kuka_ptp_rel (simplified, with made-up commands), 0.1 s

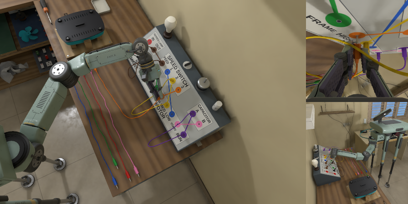R joints -52 91 72 69 -127 -87 -70, 832 23 103, 6 -73 -68, 74 -43 53, 13. Torso joints 557. Base. Camera 531 -303 1008, 26 31 -91, 88 -46 10

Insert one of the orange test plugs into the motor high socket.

PTP_REL {A1 0.13, A2 0.07, A3 -0.08, A4 -0.65, A5 -0.01, A6 -0.37, A7 0.34}
GRIP(8.0)
